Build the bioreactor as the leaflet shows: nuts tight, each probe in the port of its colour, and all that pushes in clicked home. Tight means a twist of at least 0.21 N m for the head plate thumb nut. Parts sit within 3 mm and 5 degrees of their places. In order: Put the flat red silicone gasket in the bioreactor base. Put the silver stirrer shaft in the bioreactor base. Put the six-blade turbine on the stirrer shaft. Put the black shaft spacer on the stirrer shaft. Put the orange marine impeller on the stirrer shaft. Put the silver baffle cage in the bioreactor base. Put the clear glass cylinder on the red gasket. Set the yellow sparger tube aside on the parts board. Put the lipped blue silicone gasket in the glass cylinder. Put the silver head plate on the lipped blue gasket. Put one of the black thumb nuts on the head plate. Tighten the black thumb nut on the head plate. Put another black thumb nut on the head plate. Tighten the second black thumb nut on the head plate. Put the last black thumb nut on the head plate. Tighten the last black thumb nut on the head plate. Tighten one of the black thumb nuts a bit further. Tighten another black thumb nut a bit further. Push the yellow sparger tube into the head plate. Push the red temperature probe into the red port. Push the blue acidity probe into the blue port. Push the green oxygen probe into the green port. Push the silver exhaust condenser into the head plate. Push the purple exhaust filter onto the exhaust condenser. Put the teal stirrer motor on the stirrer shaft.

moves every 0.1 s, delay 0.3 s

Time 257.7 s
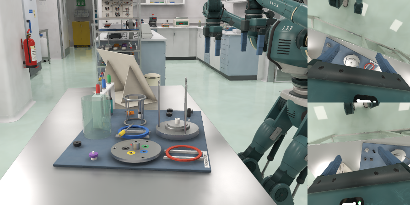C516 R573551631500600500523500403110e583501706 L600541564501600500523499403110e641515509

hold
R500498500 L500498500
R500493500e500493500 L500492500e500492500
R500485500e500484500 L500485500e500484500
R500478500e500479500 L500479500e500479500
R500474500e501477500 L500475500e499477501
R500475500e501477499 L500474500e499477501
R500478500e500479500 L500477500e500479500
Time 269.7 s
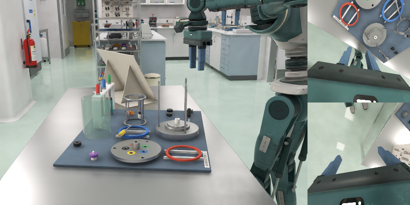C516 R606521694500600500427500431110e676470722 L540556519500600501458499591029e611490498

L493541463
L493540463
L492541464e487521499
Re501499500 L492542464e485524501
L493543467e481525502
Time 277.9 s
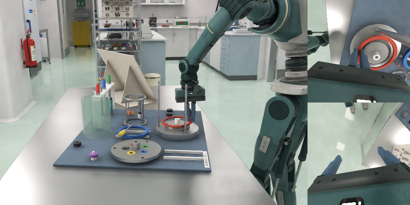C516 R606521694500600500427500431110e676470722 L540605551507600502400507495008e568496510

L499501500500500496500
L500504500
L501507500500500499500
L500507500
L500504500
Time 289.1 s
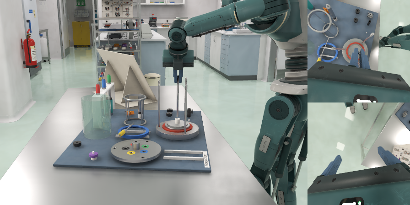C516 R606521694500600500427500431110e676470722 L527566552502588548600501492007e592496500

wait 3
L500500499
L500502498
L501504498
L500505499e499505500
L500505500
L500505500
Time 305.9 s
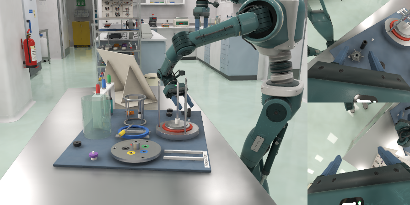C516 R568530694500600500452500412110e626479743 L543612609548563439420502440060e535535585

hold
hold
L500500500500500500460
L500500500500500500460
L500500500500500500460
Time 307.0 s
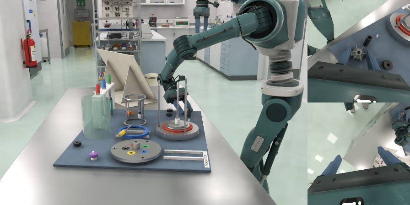C516 R568530694500600500452500412110e626479743 L544617610548563439420503440045e536538587

L500466500500488500500
L502456501500480500500
L499452497500475499500
L494455492500472499500
L489461485500471499500
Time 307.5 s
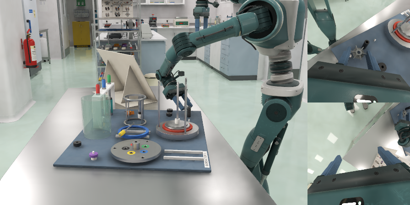C516 R568530694500600500453500412110e625479743 L544606610555563445428502431045e534531578

L484466479500472499500
L479472473499472499500
L475477468499472499500e512485463
L474479464500472499500
L476480462500473500500
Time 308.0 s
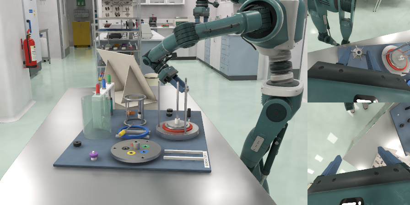C516 R568530694500600500453500412110e626479743 L538585603575563479471503404045e537522555

L481481461500473500500
L486481460500472500500
L492480459500472500500
L497479458500472500500
L504479457500472499500
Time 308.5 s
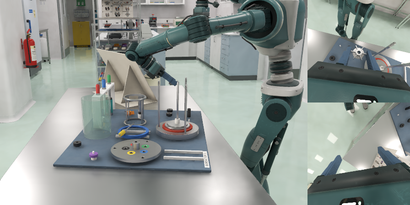C516 R568530694500600500453500412110e626479743 L525572580575562524528502404045e547516536

L508479457500473499500
L509483460500476499500
L509489465500479500500
L506500477500486500500
L503509487499492500500
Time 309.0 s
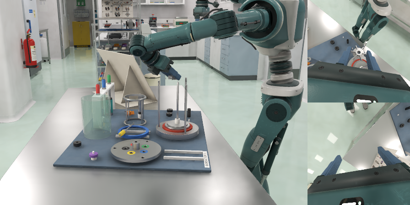C516 R568530694500600500453500412110e626479743 L526562560557561555568502427045e568511516

L501509495
hold
hold
hold
hold
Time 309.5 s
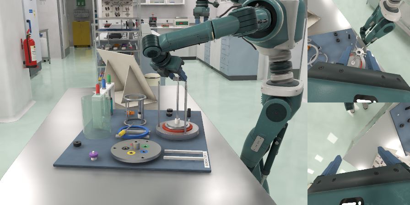C516 R568530694500600500452500412110e626479743 L528563551546562564581501441045e575510513

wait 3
L500501501
L499501501500500501500
L499501501
L499501501
L500503501501500501500
L500505500
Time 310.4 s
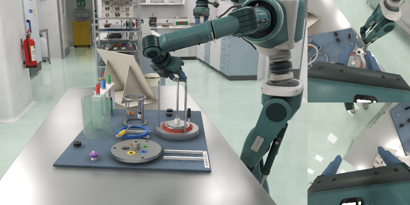C516 R568530694500600500453500412110e625478743 L528563551545562564580502441045e575510513

L500506500
L500506500
L500505500
L500504500
hold
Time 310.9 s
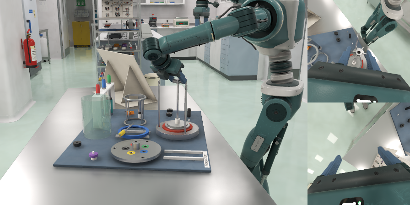C516 R568530694500600500453500412110e625478743 L528566551545562564580503441045e574510513

hold
hold
L500506500
L499514500
L499525500
L500533500
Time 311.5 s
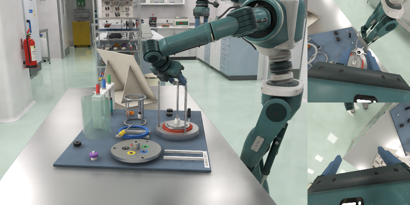C516 R568530694500600500453500412110e625478743 L528568551545562564580503441045e574510513

L500537500499500500500
L500537500
L500537500
L500536500
L500532500
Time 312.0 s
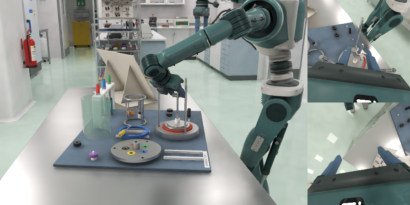C516 R568530694500600500453500412110e626478743 L528583551545562564580503441045e567513517

L500526500
L500518500
L500510500e494502505
hold
hold
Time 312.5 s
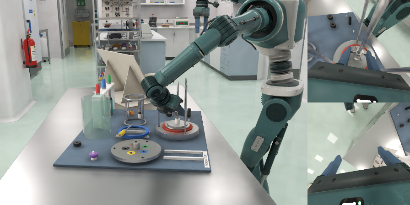C516 R568530694500600500453500412110e626478743 L528600551545562564581502441045e560519522

L500500500
hold
L500500500500500500514
hold
hold
hold
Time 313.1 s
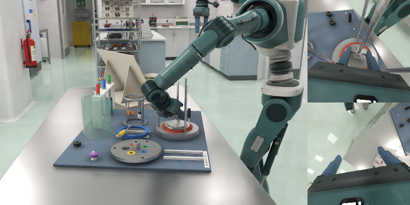C516 R568530694500600500452500412110e626479743 L528601551545562564581503441045e560519523

L500499500
L500492500
L500482500
L500474500
L500468500
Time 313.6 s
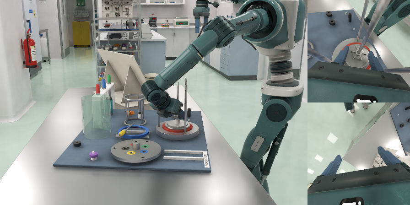C516 R568530694500600500453500412110e626479743 L528601551545563564581502441059e560518522

L500466500
L500466500
L500466500
L500466500
L500466500
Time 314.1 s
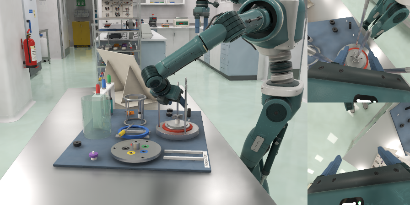C516 R568530694500600500453500412110e626479743 L528586551545563564581503441059e568513516

L500466500
L501467501501502500500
L503470504501506500500
L507479517501512499500
L512488532501518498500
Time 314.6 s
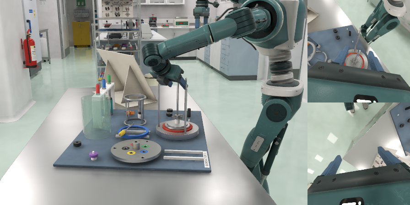C516 R568530694500600500453500412110e626479743 L528567551545563564580503441059e575511513

L515495543501523498500
L517497547501525499500
L517498549501525499500
L517500549501525498500
L517502549501525498500e463502530
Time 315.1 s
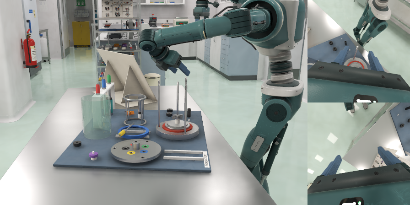C516 R568530694500600500452500412110e626479743 L534559568565561545555503417059e567511517

L516506547500526498500e462499536
L514514542500529498500e462504543
L512525535500531498500e464511549
L508537524500531498500e470517550
L505547514500530498500e477519548
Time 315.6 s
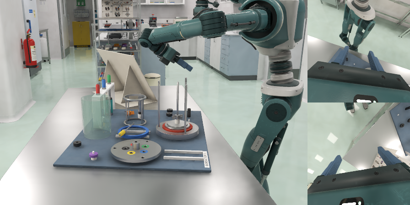C516 R568530694500600500452500412110e626479743 L543561592580559513514502401059e547513535

L502553505500527499500e484522543
L499554499500525499500e490524538
L498552496499520500500e495525532
L499548497499515500500e498522528
L499536498500509500500
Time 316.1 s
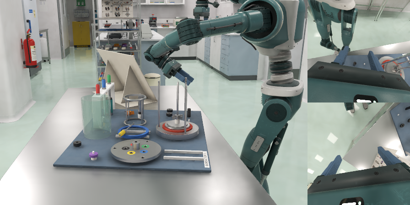C516 R568530694500600500452500412110e626479743 L546584601577556469461503408059e536524560

L499524499
L500512500
L500504500500500501500
hold
hold
